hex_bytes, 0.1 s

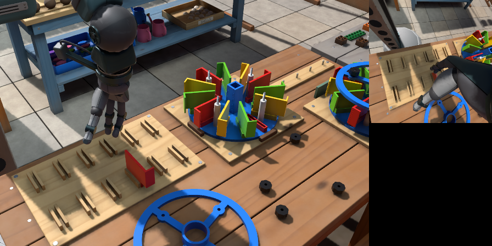R -167 521 597, -30 84 -46, 21 53 82, 96, tips 16 -10 124, 21 103 125, 4 104 125. Base. Camera 680, 0 64 77, 100 0 0

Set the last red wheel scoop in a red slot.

7C48237DD8248AD9ED000800800800800800800800800800800800800
